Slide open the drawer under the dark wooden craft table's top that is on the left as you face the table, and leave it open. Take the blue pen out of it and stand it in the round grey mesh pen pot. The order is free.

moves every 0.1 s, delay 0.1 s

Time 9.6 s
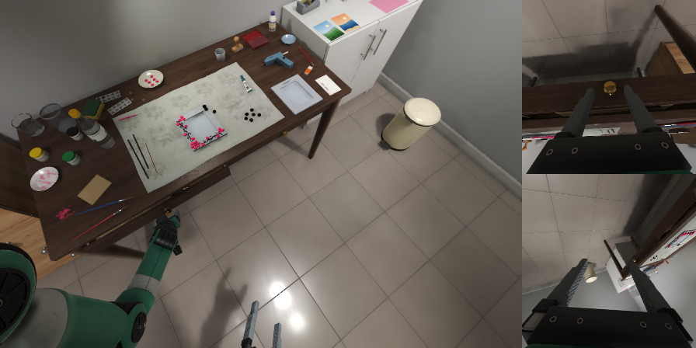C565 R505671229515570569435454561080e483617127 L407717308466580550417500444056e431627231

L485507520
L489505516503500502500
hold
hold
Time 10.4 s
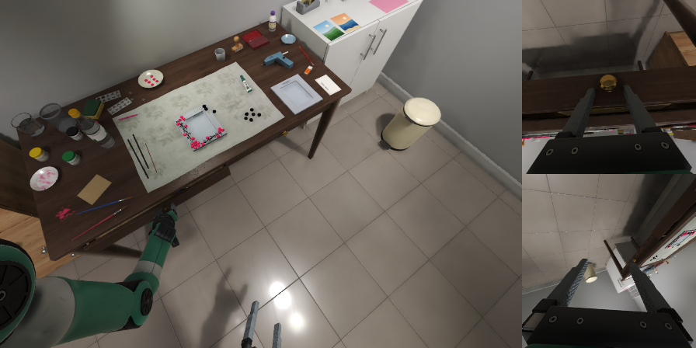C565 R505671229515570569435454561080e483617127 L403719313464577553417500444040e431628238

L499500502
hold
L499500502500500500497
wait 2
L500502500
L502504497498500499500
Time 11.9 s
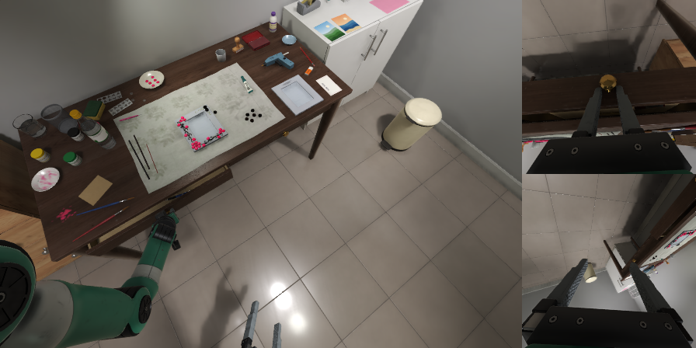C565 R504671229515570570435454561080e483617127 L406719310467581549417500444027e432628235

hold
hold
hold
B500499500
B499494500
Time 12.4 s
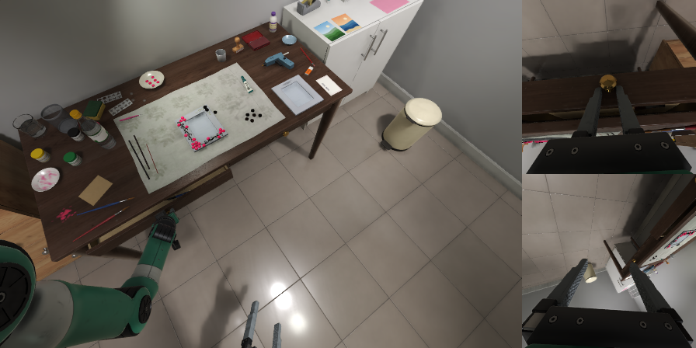C565 R504671229515570570435454561080e483617127 L406719310467581549417500444027e432628235

B499484500
B498472500
L508511487 B498461500
B497452499
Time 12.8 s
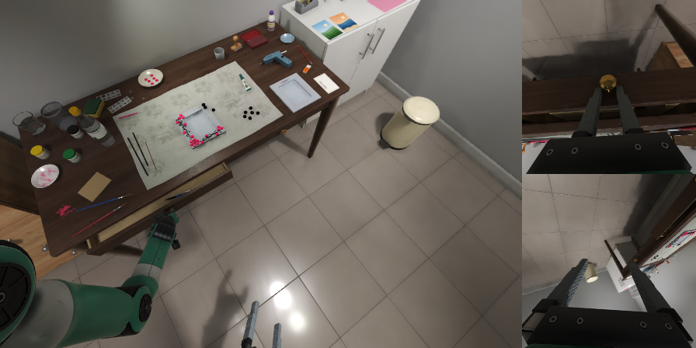C565 R504671229515570570435454561080e483617127 L405719311467581549417500444027e432628235

B496444499
B496438499
B496433500
B496429500
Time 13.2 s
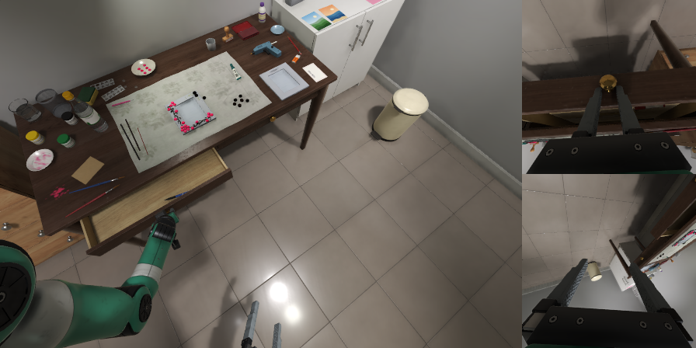C565 R504671229515570570435454561080e483617127 L405719310467581549417500444027e432628235

B495427500
B495427499
B496429499
B496432499
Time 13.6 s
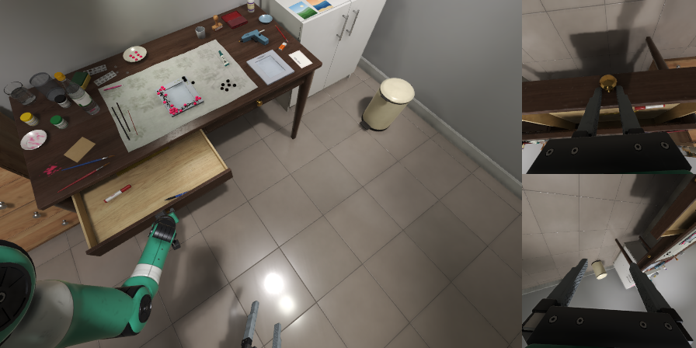C565 R504671229515570569435454561080e483617127 L405719310467581549417500444027e432628235

B496437500
B496443500
B497451500
B498460500
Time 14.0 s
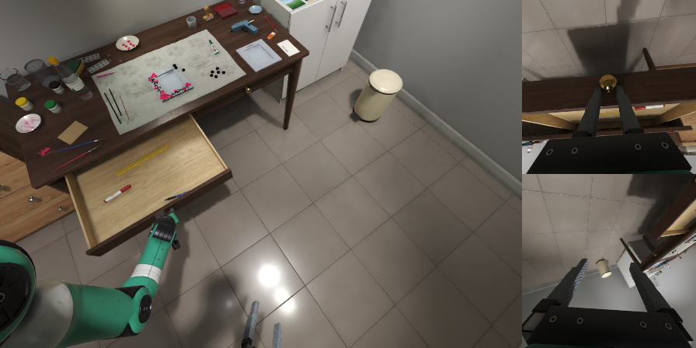C565 R504671229515570569435454561080e483617127 L406719310467581549417500444027e432628235

B499471500
B499482500
B499492499
hold
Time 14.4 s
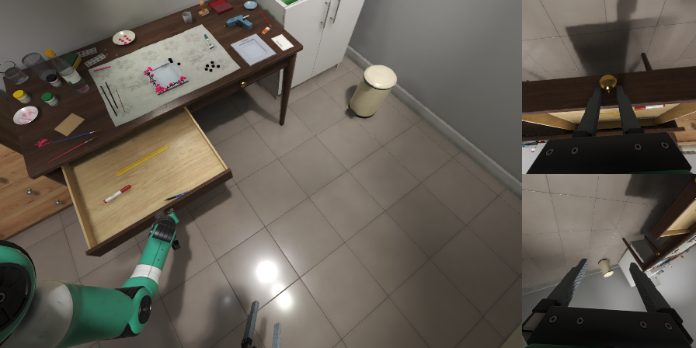C565 R504671229515570570435454560080e483617127 L406719310467581548417500444027e432628235

hold
hold
hold
L503501498500500500500
hold
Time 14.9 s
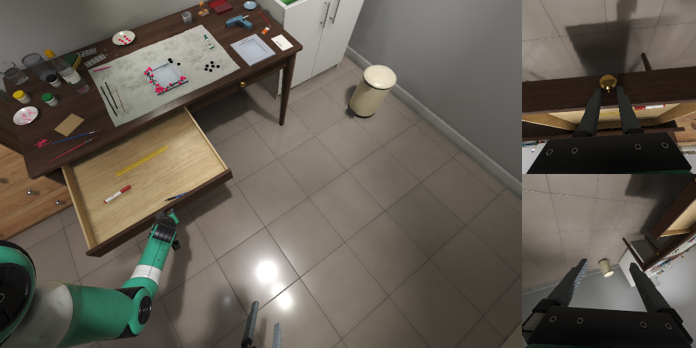C565 R504671229515570569435454561080e483617127 L406719310467581548417500443027e432628235

hold
hold
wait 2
L503501498
hold
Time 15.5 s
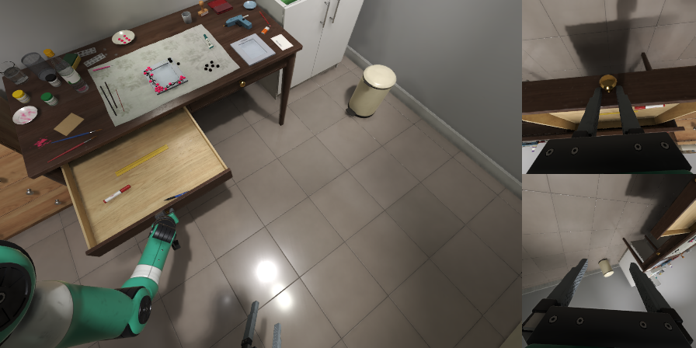C565 R504671229515570569435454561080e483617127 L406719310467581549417500444027e432628235

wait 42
L503500498499500499510
L504498497499500499505
L506490494
L507481491500499499500
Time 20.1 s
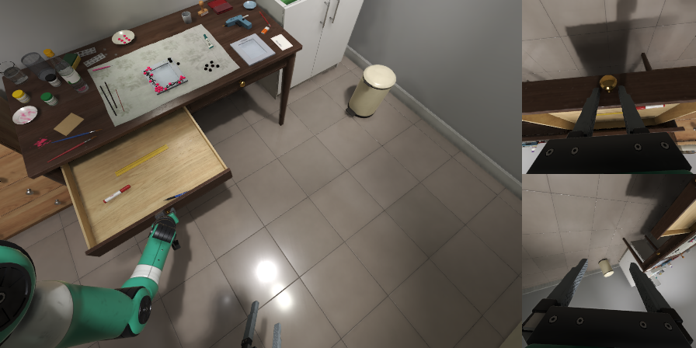C565 R505671229515570569435454561080e483617127 L406719309467581548418500443037e432628235

L510474486500496496500
L516471481500492492500
L520476479500487488500
L523483478500484484500
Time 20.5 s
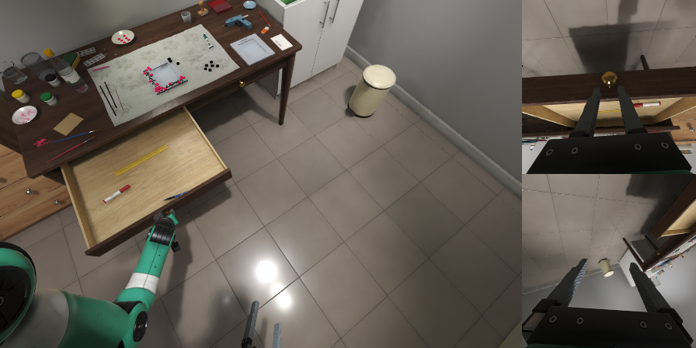C565 R505671229515570569435454561080e483617127 L409713306468582547419502441032e431626227

L526491477500482481500
L528495477500481480493
L529498476499481479500
L530499476499481479500
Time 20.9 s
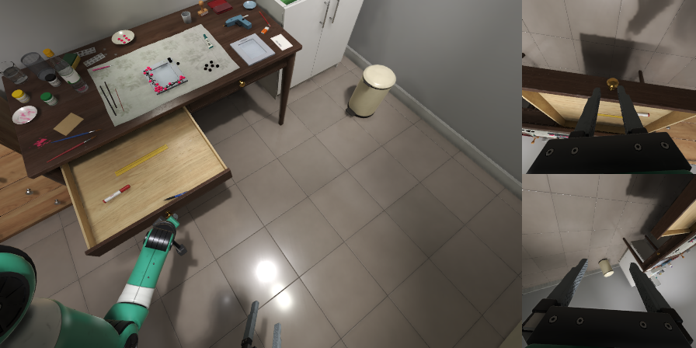C565 R505671229515570569435454561080e483617127 L416708299475587542433516428032e429624220

L531500476498482479500
L532501477498482479500
L532501477497482479500
L532501478497481479500
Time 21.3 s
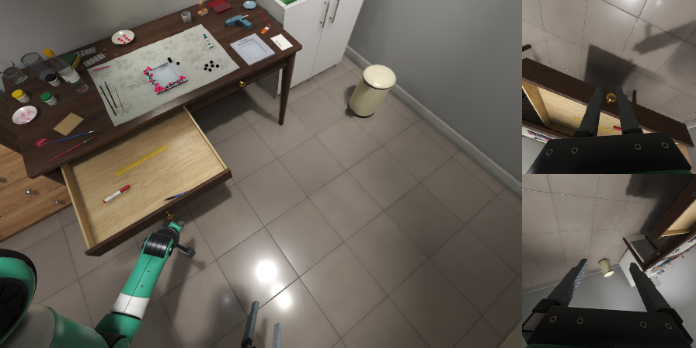C565 R505671229515570569435454561080e483617127 L425708292487592537453527416025e426623216

L532501478496481479500
L531501478496481479500
L531500479495482480500
L532499480494482480500
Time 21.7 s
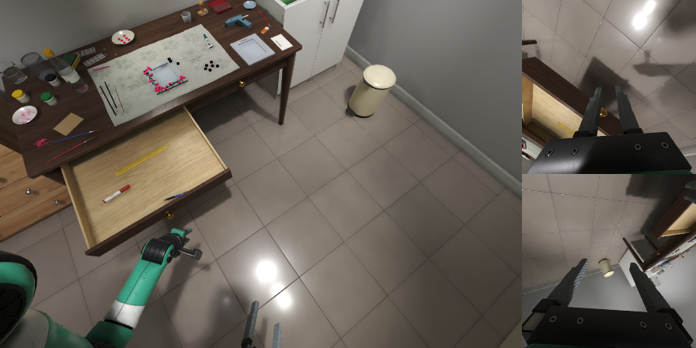C565 R505671229515570569435454561080e483617127 L436709285502595532480532407025e423621212

L532499481493482480500
L532498482493482480500
L531498481492481480500
L530496481491481481500
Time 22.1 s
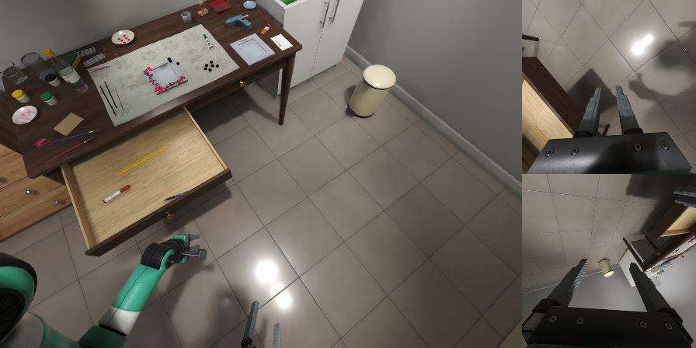C565 R505671229515570569435454561080e483617127 L445708279516595528504528404025e419620211

L530495482490482481500
L529494483490482482500
L526494485491484484500
L522495487492487486500
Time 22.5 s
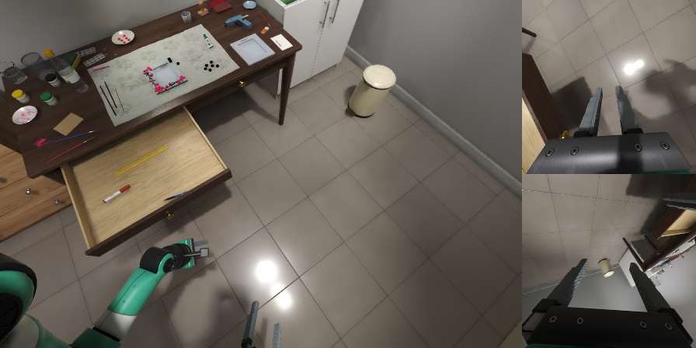C565 R505671229515570569435454561080e483617127 L454707274529593523527515405025e417619211

L515496492494491490500
hold
L504499498
hold
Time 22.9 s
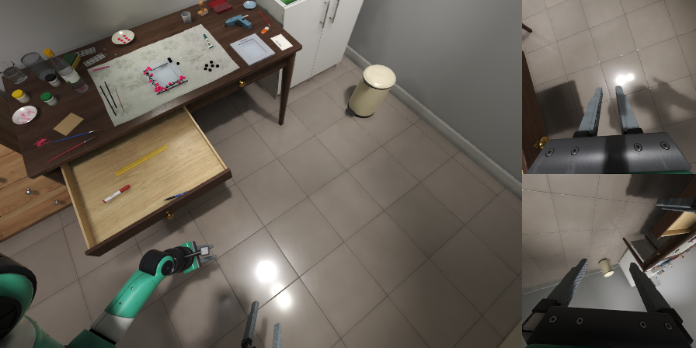C565 R505671229515570569435454561080e483617127 L459706271536591521538506408025e416618210

hold
hold
B500501500
B499506500
B498516500
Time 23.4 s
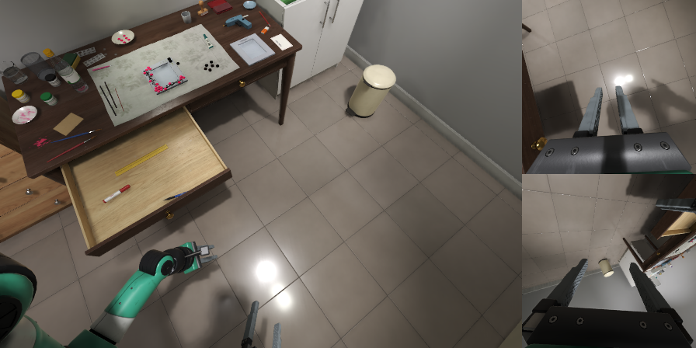C565 R505671229515570569435454561080e483617127 L459706271537591520538505408025e416618210

B497529500
B496541500
B495551500
B494559500
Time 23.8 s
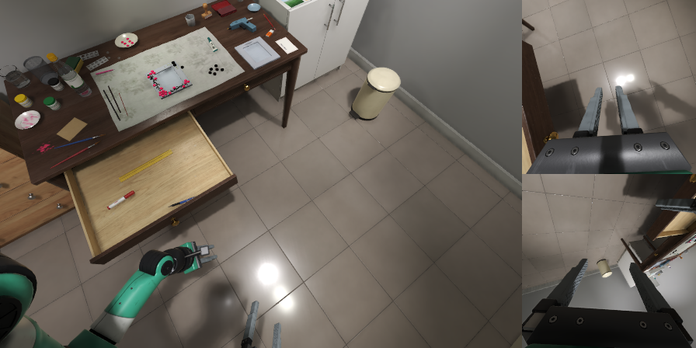C565 R505671229515570569435454561080e483617127 L459706271536591520538506408025e416618210

B493565500
B493569500
B492570499
B493569499
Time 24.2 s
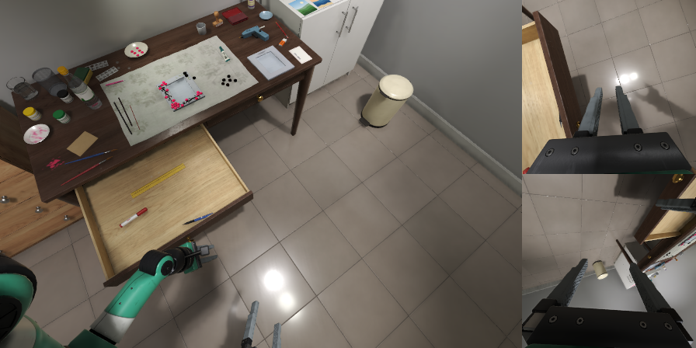C565 R505671229515570569435454561080e485617125 L459706271536591520538506408025e419618207

B493566500
B494561500
B494553500
B495544500
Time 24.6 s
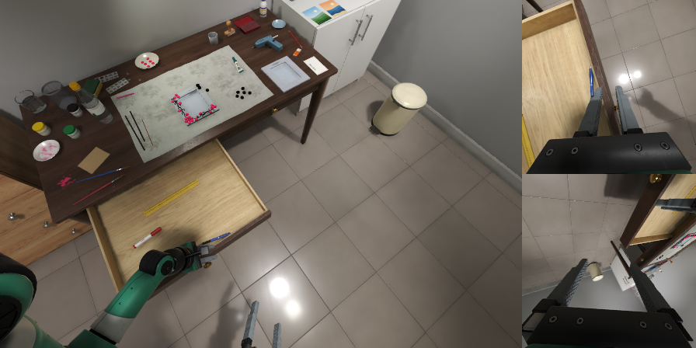C565 R504671229515570569435454561080e483617127 L459706271536591521538506408025e416618210

B496533500
B498522500
hold
hold
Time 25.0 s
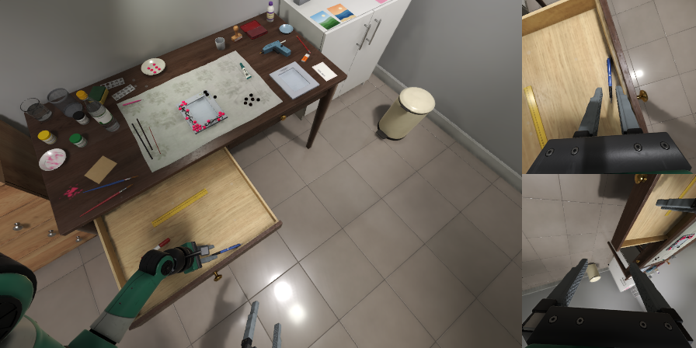C565 R504671229515570569435454561080e483617127 L459706271536591520538506408025e416618210

hold
hold
hold
hold
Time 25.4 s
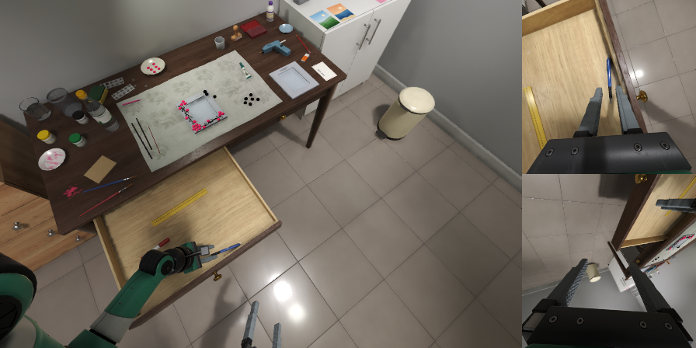C565 R505671229515570569435454561080e483617127 L459706271537591520538505408025e416618210

hold
L494507507500500502500
L489516512500499504500
L489532509497501505500
L493545501494502504500
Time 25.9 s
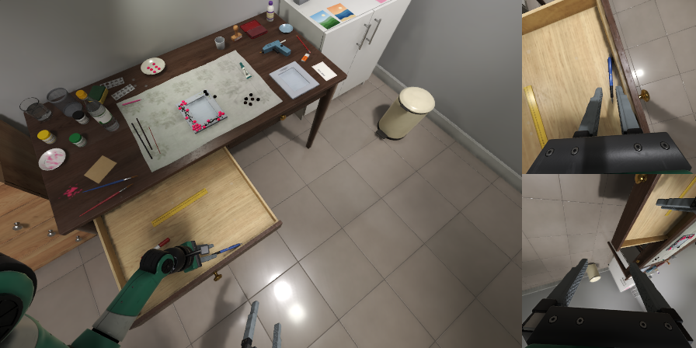C565 R505671229515570569435454561080e483617127 L457708273535592521538506408025e420620212

L497548494493503503500
L500545492493503502500
L500536493
L500527496
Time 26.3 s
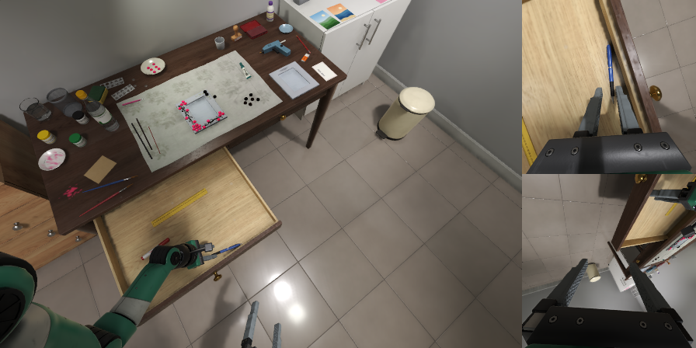C565 R505671229515570569435454561080e483617127 L456722272532594513535501406025e423624221

L499517498
hold
hold
L500501500
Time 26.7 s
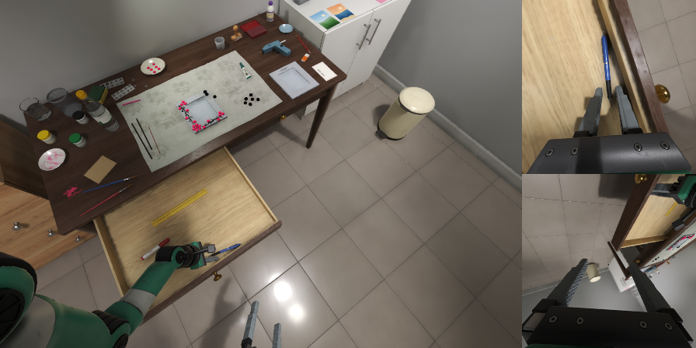C565 R505671229515570569435454561080e483617127 L456727271532594512535500406025e424625224

hold
hold
L500501500500500500475
hold
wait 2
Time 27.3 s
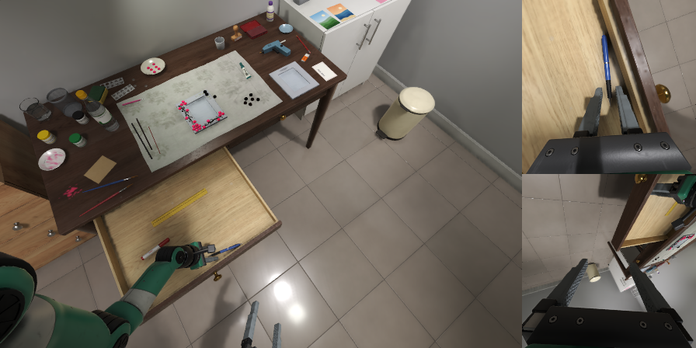C565 R505671229515570569435454561080e483617127 L456727271532594512535500406016e424625224

hold
hold
L501499500
L500488503502501500500
L498475507505502501500
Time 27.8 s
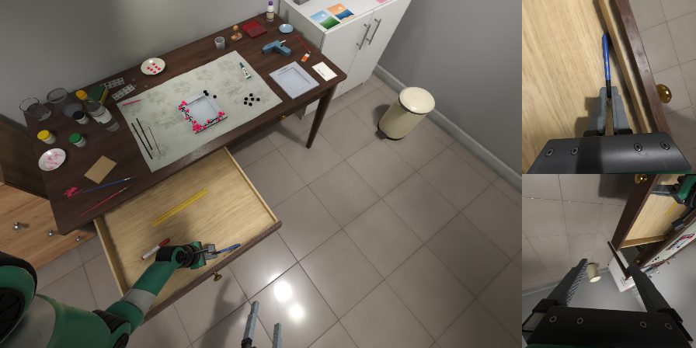C565 R505671229515570569435454561080e483617127 L456727271532594512535500406008e424625224

L491466514509506504500
L483464520513510508500
L476467525515513512500
L471470528516514515500
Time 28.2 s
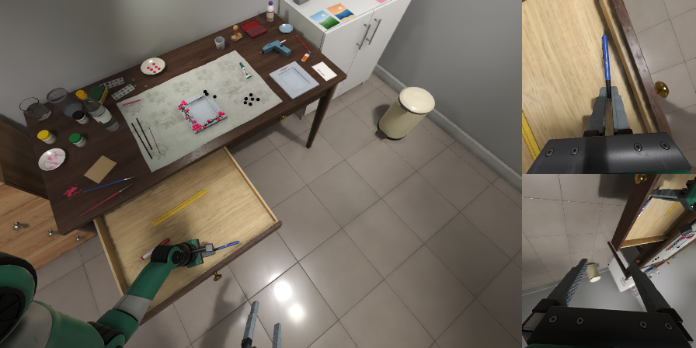C565 R505671229515570569435454561080e483617127 L453718275529594519528510405008e424623216

L467473528515515517500
L465474528515515518500
L464474528514515519500
L463472529514515520500
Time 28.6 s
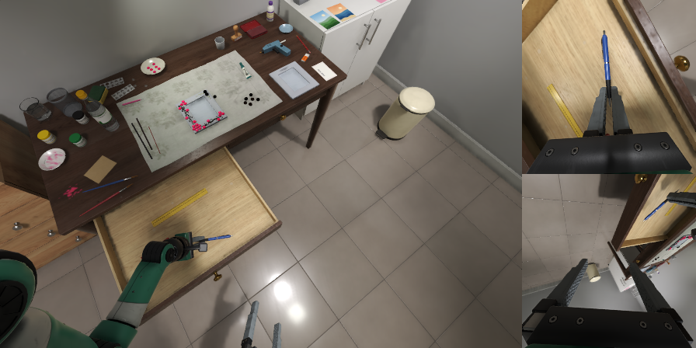C565 R505671229515570569435454561080e483617127 L444710284517594530510529405008e427621213

L463471529513514521500
L462470529512514521500
L462469529511513521500
L461468530510514522500
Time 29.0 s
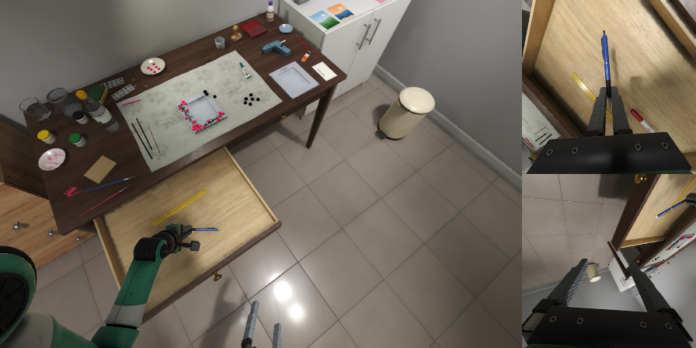C565 R505671229515570569435454561080e483617127 L433701292503591541488541409008e430621211

L461466530510513522500
L461464531510513523500
L462463531509513523500
L462462531509513523500
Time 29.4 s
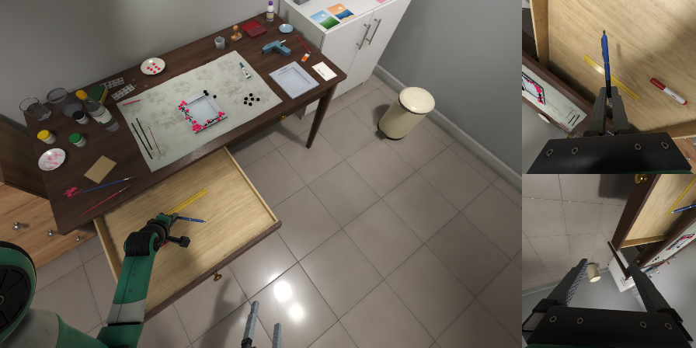C565 R505671229515570569435454561080e483617127 L421691301489585551466545417008e434621212

L462461531508513523500
L463459532508513523500
L464458532507513524500
L464457533506513524500
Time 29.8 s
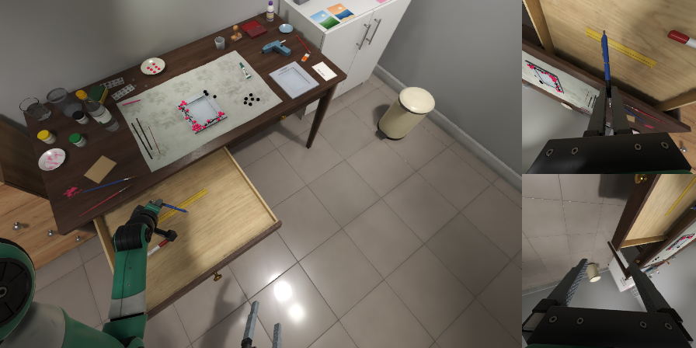C565 R505671229515570569435454561080e483617127 L411681310479578559447541426008e437622215

L465456533506513524500
L466456534506513524500
L467455535506513524500
L468454535505513524500
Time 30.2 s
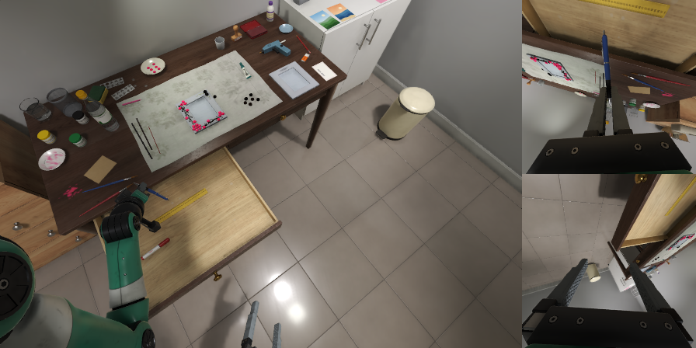C565 R505671229515570569435454561080e483617127 L401667320469567567429530437008e439624220

L469453535505512524500
L471453534504512524500
L474458529504510522500
L479464524503509518500
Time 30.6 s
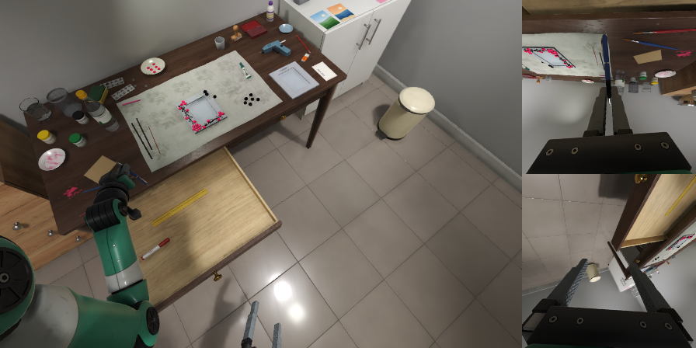C565 R505671229515570569435454561080e483617127 L390652332463554576414511450008e437627231

L486476515502506512500
L492487508501503507500
hold
hold
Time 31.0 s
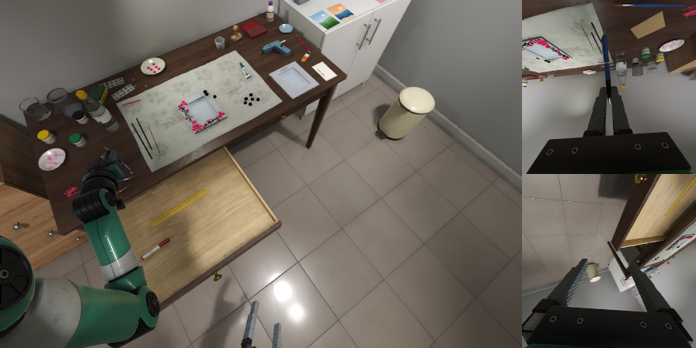C565 R505671229515570569435454561080e483617127 L386644336461547579410500456008e436628234

hold
hold
B499504500
B497511500
L499499501 B494521500
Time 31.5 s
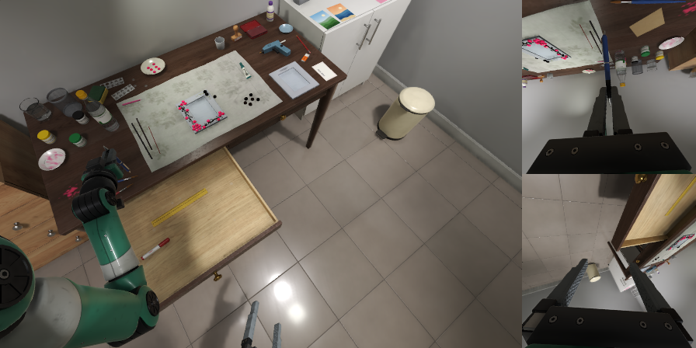C565 R505671229515570569435454561080e483617127 L386644336461547579410500456008e436628234

B491530500
B488539501
B486546501
B484553501
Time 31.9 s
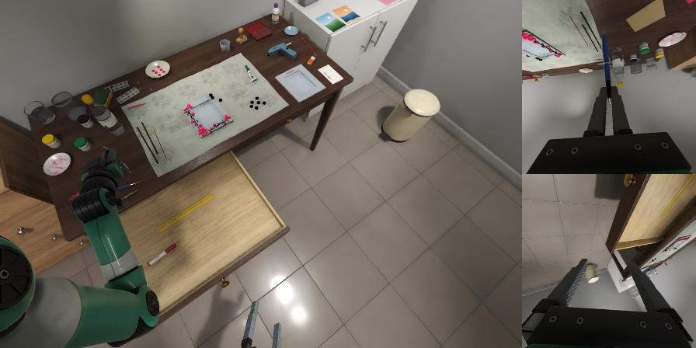C565 R505671229515570569435454561080e481617129 L386644336461547579410500456008e434628236

B482559500
B481564500
B480568501
B479570501
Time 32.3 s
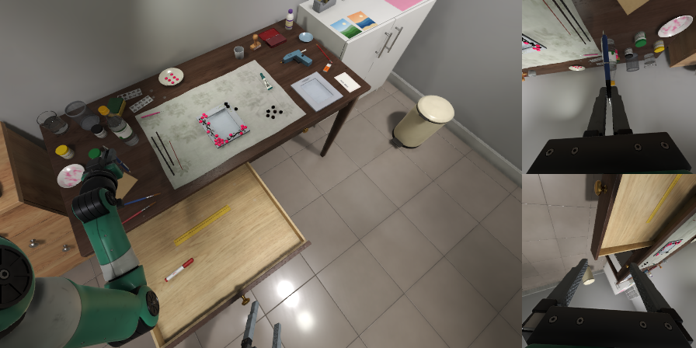C565 R505671229515570569435454561080e483617127 L386644337461547579410500456008e436628234

B479572501
B479573500
B479572501
B479570501
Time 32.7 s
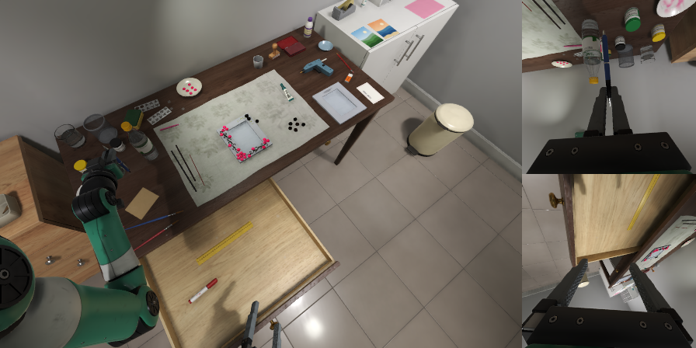C565 R505671229515570569435454561080e480617129 L386644337461547579410500456008e433628236

B480567501
B481563500
B482558500
B484551501
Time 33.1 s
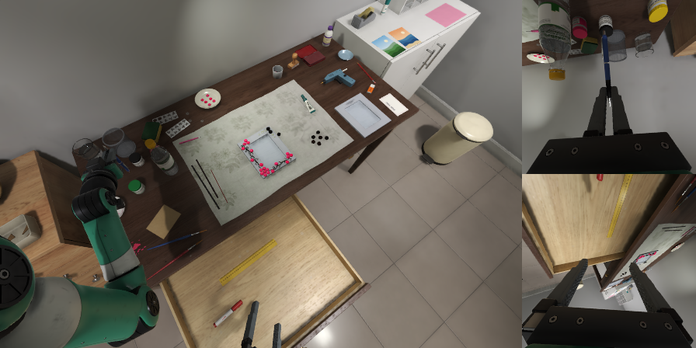C565 R504671229515570569435454561080e480617129 L386644337461547579410500456008e434628236

B487545501
B489537501
B492529500
B494520500
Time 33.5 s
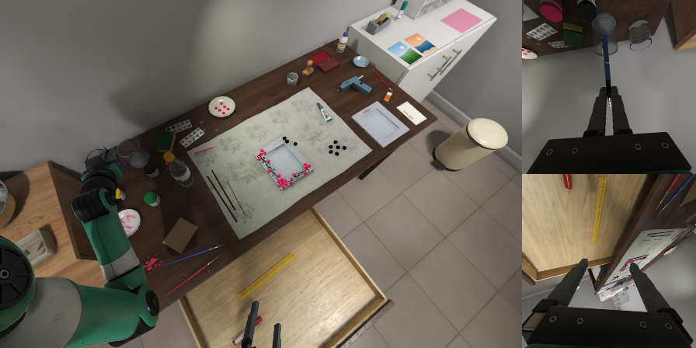C565 R505671229515570569435454561080e483617127 L386644337461547579410500456008e436628234

B497511500
hold
hold
hold
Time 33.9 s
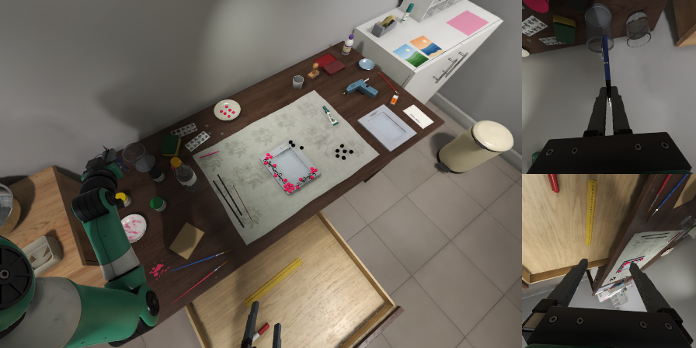C565 R504671229515570569435454561080e483617127 L386644337461547579410500456008e436628234

hold
hold
L496500513500498500500
L491500527500496500500
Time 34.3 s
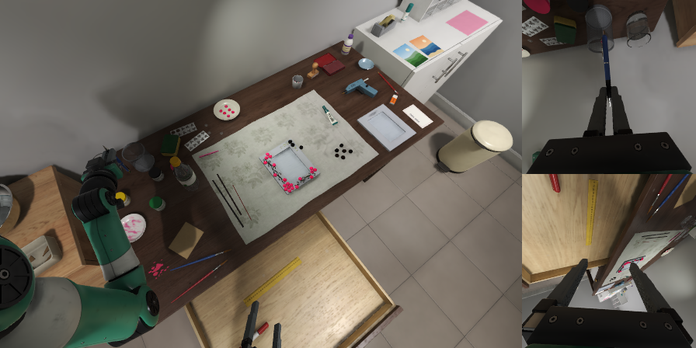C565 R505671229515570569435454561080e483617127 L386644337461547579410500456008e436628234

L484500546501494501500
L480501557501493501500
L479508561501492501500
L480517558501491500500
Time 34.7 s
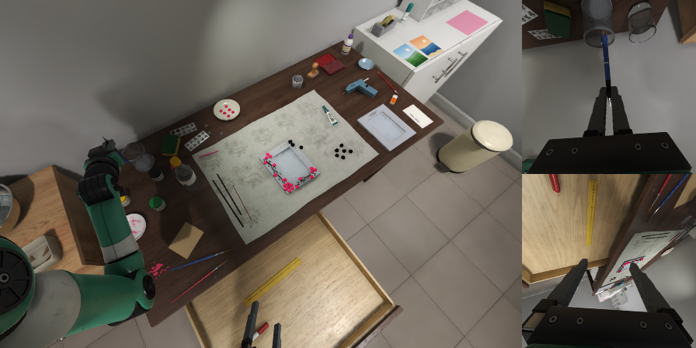C565 R505671229515570569435454561080e483617127 L381645349456546577413500450008e429629249

L486531543501493500500
L491544527
L496550513
L498549505
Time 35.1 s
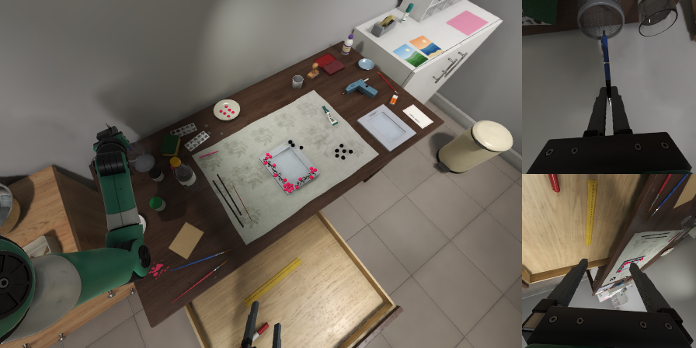C565 R505671229515570569435454561080e483617127 L376652362450545574417500444008e426627258

L499543503
L499538502
L500532501
L500527501
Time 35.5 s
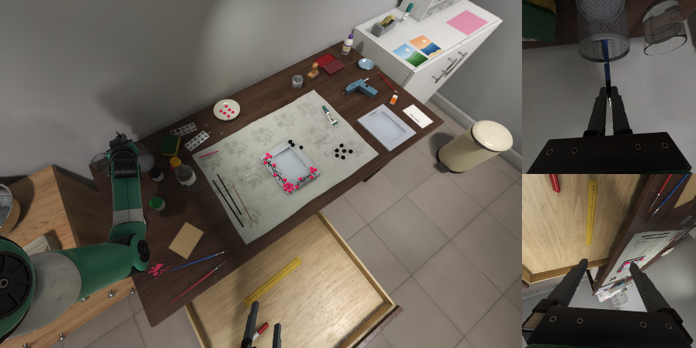C565 R505671229515570569435454561080e483617127 L376667364450545574417500444008e425627261

L500523501
L499519501
L499513501
L500507500
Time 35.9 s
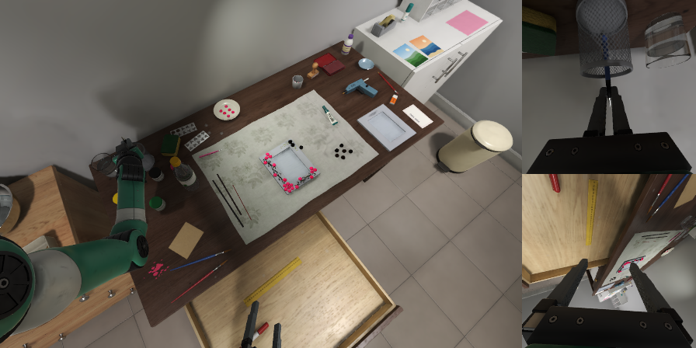C565 R505671229515570569435454561080e483617127 L375674364450545574417500444008e425626263

hold
hold
hold
L500500500500500500520
hold
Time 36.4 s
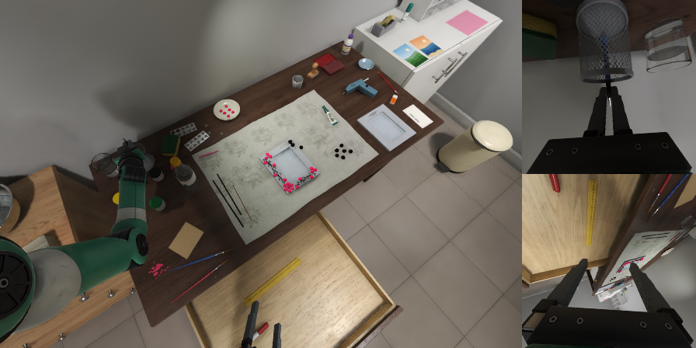C565 R505671229515570569435454561080e483617127 L375675364450545574417500444008e425626264

L500499499
L501498498
L504493495
L507488491
